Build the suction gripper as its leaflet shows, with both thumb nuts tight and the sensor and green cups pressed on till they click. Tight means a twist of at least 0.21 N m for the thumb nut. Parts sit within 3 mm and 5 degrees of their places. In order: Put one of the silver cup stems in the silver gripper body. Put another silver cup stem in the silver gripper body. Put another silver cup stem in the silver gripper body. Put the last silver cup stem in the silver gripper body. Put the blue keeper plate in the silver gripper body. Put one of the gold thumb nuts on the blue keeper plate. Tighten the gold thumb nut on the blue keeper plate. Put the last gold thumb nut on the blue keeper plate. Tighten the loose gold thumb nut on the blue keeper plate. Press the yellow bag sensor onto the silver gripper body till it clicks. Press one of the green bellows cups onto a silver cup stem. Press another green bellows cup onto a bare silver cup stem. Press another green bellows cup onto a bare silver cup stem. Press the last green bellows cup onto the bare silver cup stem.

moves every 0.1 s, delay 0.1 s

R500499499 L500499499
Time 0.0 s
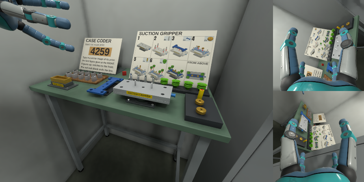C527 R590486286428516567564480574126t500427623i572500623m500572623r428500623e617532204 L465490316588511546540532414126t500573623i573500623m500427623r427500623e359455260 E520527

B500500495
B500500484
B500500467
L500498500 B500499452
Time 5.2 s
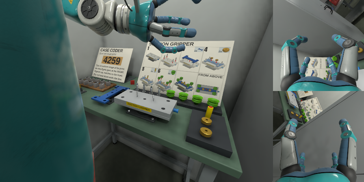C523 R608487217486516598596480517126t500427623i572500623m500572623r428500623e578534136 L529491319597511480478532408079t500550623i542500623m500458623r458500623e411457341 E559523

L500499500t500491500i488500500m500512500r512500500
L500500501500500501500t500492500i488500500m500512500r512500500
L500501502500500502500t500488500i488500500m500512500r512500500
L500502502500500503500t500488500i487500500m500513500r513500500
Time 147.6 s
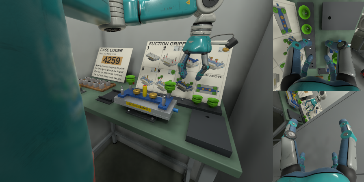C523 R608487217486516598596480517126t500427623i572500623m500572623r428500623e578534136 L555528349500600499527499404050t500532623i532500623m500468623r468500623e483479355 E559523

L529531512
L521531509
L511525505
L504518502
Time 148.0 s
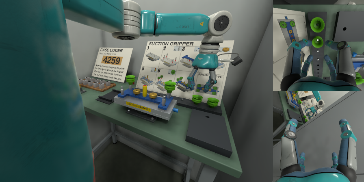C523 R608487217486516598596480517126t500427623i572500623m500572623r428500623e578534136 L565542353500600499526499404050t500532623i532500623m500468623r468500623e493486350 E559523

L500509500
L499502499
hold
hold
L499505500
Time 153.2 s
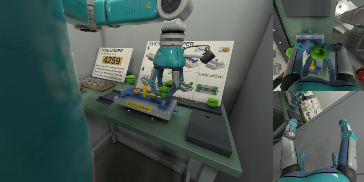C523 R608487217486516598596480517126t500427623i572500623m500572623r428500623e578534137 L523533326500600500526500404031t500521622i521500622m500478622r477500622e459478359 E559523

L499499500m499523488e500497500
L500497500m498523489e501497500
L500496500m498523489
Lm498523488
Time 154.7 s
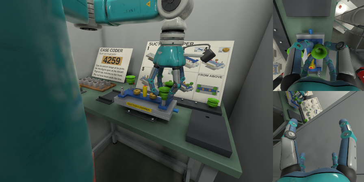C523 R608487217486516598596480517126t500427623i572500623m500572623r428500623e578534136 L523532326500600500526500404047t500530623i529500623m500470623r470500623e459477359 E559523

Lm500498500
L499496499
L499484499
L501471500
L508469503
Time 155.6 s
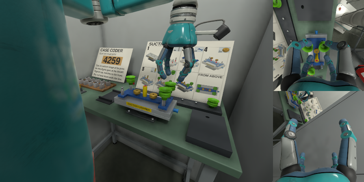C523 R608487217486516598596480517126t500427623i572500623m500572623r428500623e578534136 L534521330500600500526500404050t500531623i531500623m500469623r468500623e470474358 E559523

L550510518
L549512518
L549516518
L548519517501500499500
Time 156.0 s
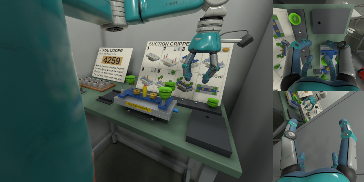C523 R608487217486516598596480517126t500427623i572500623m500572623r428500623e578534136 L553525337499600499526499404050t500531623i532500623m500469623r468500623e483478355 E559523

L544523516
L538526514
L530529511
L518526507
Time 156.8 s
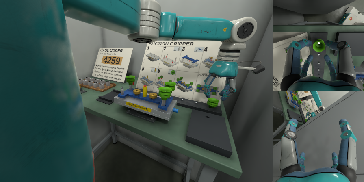C523 R608487217486516598596480517126t500427623i572500623m500572623r428500623e578534136 L578545347500600500526500404050t500531623i532500623m500469623r468500623e506487342 E559523

L499499500
hold
hold
L498505499
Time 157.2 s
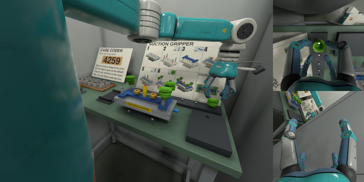C523 R608487217486516598596480517126t500427623i572500623m500572623r428500623e578534136 L578545347500600500526500404050t500531623i532500623m500469623r468500623e506487342 E559523

L498511499
L499512499
L499510500t500496500i497500500m500504500r504500500
L499508500t500495500i496500500r505500500
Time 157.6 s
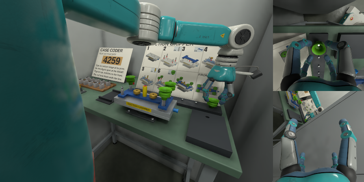C523 R608487217486516598596480517126t500427623i572500623m500572623r428500623e578534136 L577550346500600500526500404050t500531623i531500623m500469623r468500623e505490341 E559523

L499506499m500504500r505500500
Lt500495500i496500500m500504500r505500500
Lt500495500i496500500m500504500r505500500
L500498500i496500500m500504500r505500500
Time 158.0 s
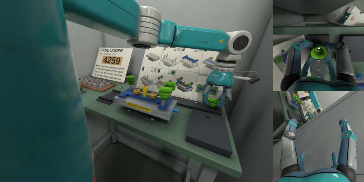C523 R608487217486516598596480517126t500427623i572500623m500572623r428500623e578534136 L577553346500600500526500404040t500526623i528500623m500473623r473500623e506491341 E559523

Lt500495500i496500500m500504500r505500500
Lt500501500i496500500m500505500r501500500
L499496500t500501500i498500500m500499500
L498486500t500493497i492500497m500509497r511500496
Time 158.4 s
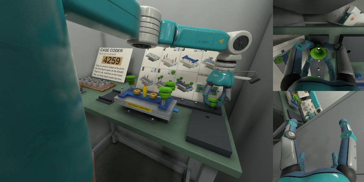C523 R608487217486516598596480517126t500427623i572500623m500572623r428500623e578534136 L577553346500600500526500404035t500523624i524500623m500476623r476500624e506491341 E559523

L497474500t500485494i483500492m500518492r520500491
L492462500i483500492m500518492r520500491
L485455499t500488495m500518492
L477455499
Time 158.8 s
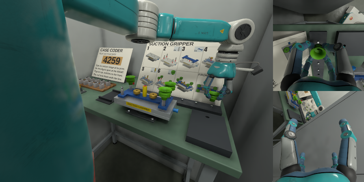C523 R608487217486516598596480517126t500427623i572500623m500572623r428500623e578534136 L575540347500600500526500404032t500522623i523500622m500477623r478500623e501483345 E559523

L470458500t500488494i482500492m500519491r519500491
L464462500t500486493i480500490m500521489r521500489
L459467500t500484493i478500489m500524488r523500488
L456473500t500484492i477500488m500525487r524500487
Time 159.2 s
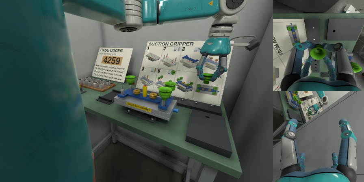C523 R608487217486516598596480518126t500427623i572500623m500572623r428500623e578534136 L564525346500600500526500404032t500521623i523500622m500477623r478500623e491477352 E559523

L454476501
L452480501
L450484500
L450487500
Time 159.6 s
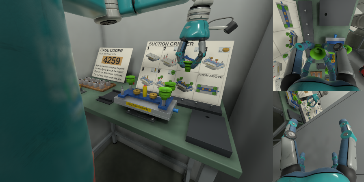C523 R608487217486516598596480518126t500427623i572500623m500572623r428500623e578534136 L541514347500600501526500404031t500521622i523500622m500477623r479500623e467470358 E559523

L449490500
L449494500
L449498500
L449502500t500487494i480499491m501521490r520499491
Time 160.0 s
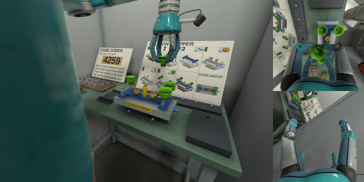C523 R608487217486516598596480518126t500427623i572500623m500572623r428500623e578534136 L519511347500600501526501404031t500521622i523500622m500477623r479500623e444463357 E559523

L450506500t500489496i483499493m501518492r516499493
L451512501i483498493m501518492r516498493
L455518500499500500500t500489495i483498492m502518492r517498492
L464524500i483498492m502518492r517498492
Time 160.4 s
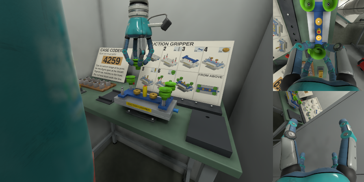C523 R608487217486516598596480518126t500427623i572500623m500572623r428500623e578534136 L497516347500600501526501403032t500521623i523500623m500477623r479500623e423452347 E559523

L474527500i483498493m502518492r517498493
L485525501i483498493m502518492r517498493
L494518501i483498492m502518492r517498492
L498509499i483498492m502518492r517498492
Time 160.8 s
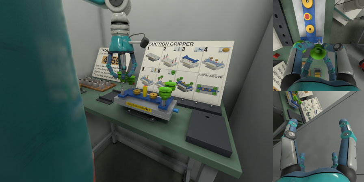C523 R608487217486516598596480518126t500427623i572500623m500572623r428500623e578534136 L488527347500600500526500403031t500521623i523500623m500477623r479500623e420449344 E559523

Li483498492m502518492r517498492
Li483498492m502518492r517498492
L500498500i483498492m502518492r517498492
Li483498492m502518492r517498492
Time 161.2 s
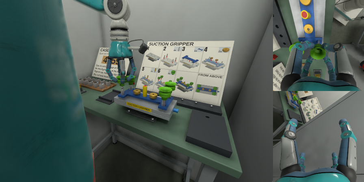C523 R608487217486516598596480517126t500427623i572500623m500572623r428500623e578534136 L488529347500600500526500403031t500521623i523500622m500477623r479500623e420449344 E559523

Li483498492m502518492r516498492
L500498500i483498492m502518492r516498493
L500499500i482498492m503518492r516498493
Li482498492m503518492r516497493
Li482498492m503518492r516497493
L500498500i482497492m503518492r516497493
Li482497492m503518492r516497493
Li482497492m503518492r516497493
L499500498i482497492m503519491r516497493
L499501498i482497492m503519491r516497493
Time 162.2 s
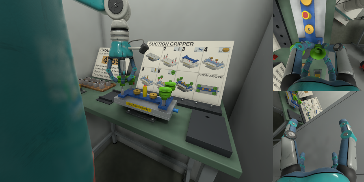C523 R608487217486516598596480517126t500427623i572500623m500572623r428500623e578534136 L488530347500600500526500403031t500521623i523500622m500477623r479500623e420450345 E559523

L499501499i482497492m503519491r516497493
L499502500i482497492m503519491r516497493
L500503500i482497492m503519491r516497493
L500503499i482497492m503519491r516497493
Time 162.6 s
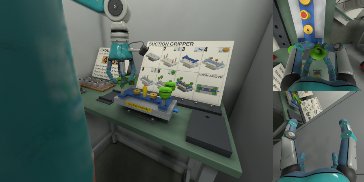C523 R608487217486516598596480517126t500427623i572500623m500572623r428500623e578534136 L488531346500600500526500403031t500521623i523500622m500477623r479500623e420450345 E559523

L500505500t500487495i480497491m503521490r518497492
L500505500t500489495i482497491m503519491r515497493
L500503500i482497491m503519491r515497493
L500503500t501487494i480497490m503521490r518497492
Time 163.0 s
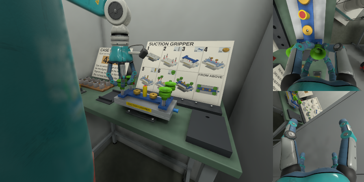C523 R608487217486516598596480517126t500427623i572500623m500572623r428500623e578534137 L488533346500600500526500403031t500522623i523500622m500477623r478500623e421451346 E559523

Lt501486493i478497489m503523488r521497490
Lt501484492i477497488m503525487r524497488
Li477497488m503524487r524497488
Li477497488m503523488r523497488
L500500500i477497488m503523488r523497488
L500498500i477497488m503523488r523497488
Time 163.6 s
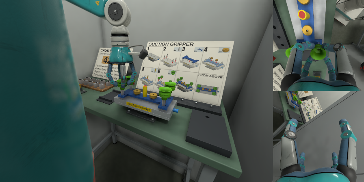C523 R608487217486516598596480517126t500427623i572500623m500572623r428500623e578534137 L488533346500600500526500403031t500521623i522500622m500477622r478500623e421451346 E559523

L500497501i477497489m503523489r523497489
Li477497488m503523488r523497488
L500497500i477497488m503524487r523497488
Li477497488m503525487r523496488
Li477497488m503524488r523496489
Lt500492497i488498495m502513495r512498495
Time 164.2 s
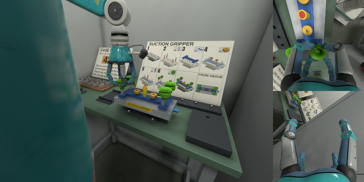C523 R608487217486516598596480517126t500427623i572500623m500572623r428500623e578534136 L488533346500600500526500403032t500522623i523500622m500477623r478500623e421451346 E559523

Lt500499500i499500500m500501500r501500500
Lt500501500i501500500m500499500r499500500
Lt500502500i502500500m500498500r498500500
Lt500503499i503500499m500497499r497500499
Lt500508500i507500500m500493500r493500500
Lt500507500r492500500
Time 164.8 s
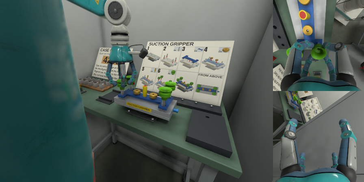C523 R608487217486516598596480517126t500427623i572500623m500572623r428500623e578534136 L488533346500600500526500403040t500527623i527500622m500473622r473500623e421451345 E559523

Lm500496501r495500500
Li502500501
Li501500501m500499500
L499494500
L499485500
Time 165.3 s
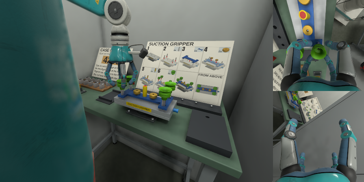C523 R608487217486516598596480517126t500427623i572500623m500572623r428500623e578534136 L488532346500600500526500403050t500531623i531500623m500469623r469500623e421451345 E559523

L499477501
L500474503
L499475510504500499500t500509500i509500500m500492500r492500500
L497477521511500497500t500515500i515500500m500485500r485500500
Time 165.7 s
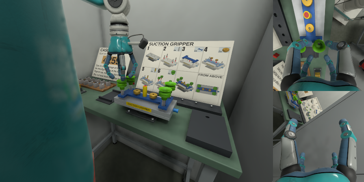C523 R608487217486516598596480517126t500427623i572500623m500572623r428500623e578534136 L488523348500600501526501403050t500532623i532500623m500468623r468500623e418446342 E559523

L495481528516500495500
L494485532518500494500t500508500
L494489533518500494500e490491487
L495491533518500495500
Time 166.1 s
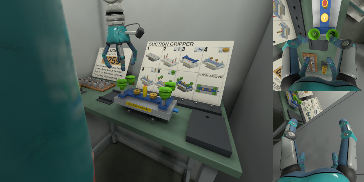C523 R608487217486516598596480517126t500427623i572500623m500572623r428500623e578534137 L486516361507597525527522406078t500546623i545500623m500454623r455500623e414440335 E559523

L496492533518500495500
L495493532518500495500i501500500
L495494528518500494500
L496495524518500494500
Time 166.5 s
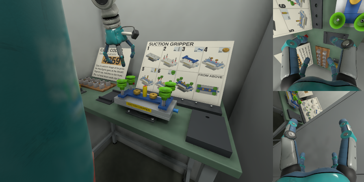C523 R608487217486516598596480517126t500427623i572500623m500572623r428500623e578534136 L484514374513588546529541414080t500547623i546500623m500454623r454500623e412438333 E559523

L496496518518500495500
L497496513518500495500
L499496508514500496500
L500498503507500498500
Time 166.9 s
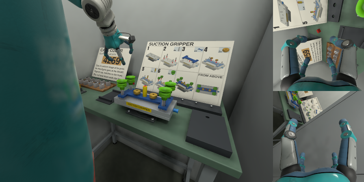C523 R608487217486516598596480517126t500427623i572500623m500572623r428500623e578534136 L483512384520569570533562429080t500547623i547500623m500454623r454500623e411438332 E559523

hold
hold
L499498499
hold
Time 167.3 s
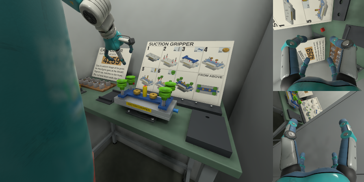C523 R608487217486516598596480517126t500427623i572500623m500572623r428500623e578534136 L483512384521566572534564431080t500547623i547500623m500454623r454500623e411438332 E559523

hold
hold
hold
hold
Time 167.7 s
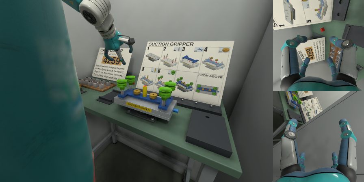C523 R608487217486516598596480517126t500427623i572500623m500572623r428500623e578534136 L483512384521566572534564431080t500547623i547500623m500454623r454500623e411438332 E559523

hold
hold
hold
hold
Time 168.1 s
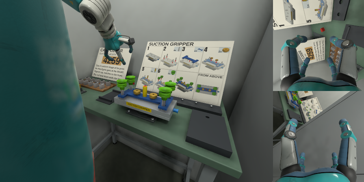C523 R608487217486516598596480517126t500427623i572500623m500572623r428500623e578534136 L483511384521566572534564431080t500547623i547500623m500454623r454500623e411438332 E559523

done
